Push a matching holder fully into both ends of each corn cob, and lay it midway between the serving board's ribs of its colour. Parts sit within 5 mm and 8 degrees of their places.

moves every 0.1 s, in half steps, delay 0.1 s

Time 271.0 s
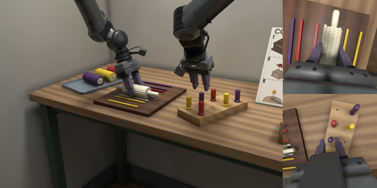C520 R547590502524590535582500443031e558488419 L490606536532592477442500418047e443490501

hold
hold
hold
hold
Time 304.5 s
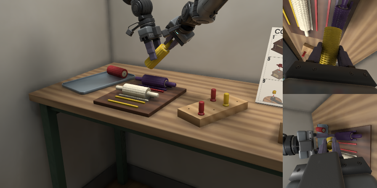C520 R523563557468563571562571465017e553493436 L512578560526592471557509581047e431474568

hold
hold
R488514500 L519482492497502492500
R490510499498498501500 L514488496497502495500
R494504499 L506494498498500497500
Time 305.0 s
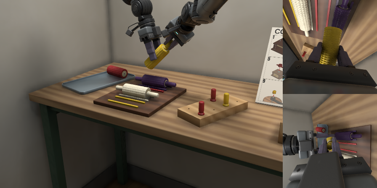C520 R523563556468563571562571465017e553493435 L512578560526592471558510581046e432474569

R500498500500500500515 L501498502500500500500
R502496499 L498500504
hold
hold
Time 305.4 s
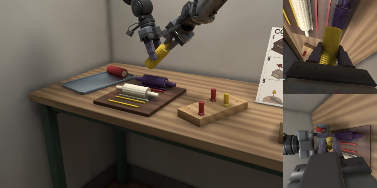C520 R523563556468563571562571465031e553493435 L512578560526592471558510581046e432474569

hold
hold
hold
R508490495
R518480491
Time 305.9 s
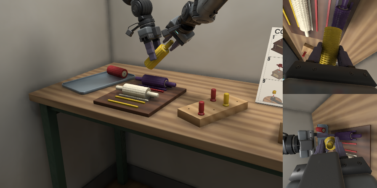C520 R524562556468563571562571465032e553493434 L512578560526592471558510581046e432474569

R528468481
R537462476499500498500
R540486462495502492500 L500500500500496500500
R539516453489502486500 L500500500497488502500
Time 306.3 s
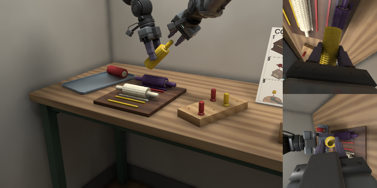C520 R531556551469564570563569464032e556491427 L512578560526592471557510581046e432474568

R544538436484504479500 L497500499490464507500
R555548423481506474500e515486454 L500502500485436510500
R554550415479506471500e517484456 L497506499479418511500
R557550415479506471500e511482462 L499506503473408510500
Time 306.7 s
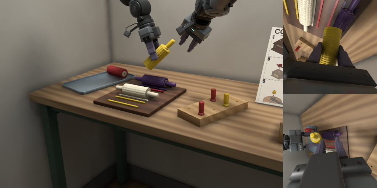C520 R541564536483577562572552454032e559488417 L512579560531591473524520595046e428475563

R558550417479506471500 L499504506469406511500
R559552414479506471500 L498506504466406510500
R559550414479506471500 L498506501463406510500e481508460
R559550414477506472500 L498504501461408509500
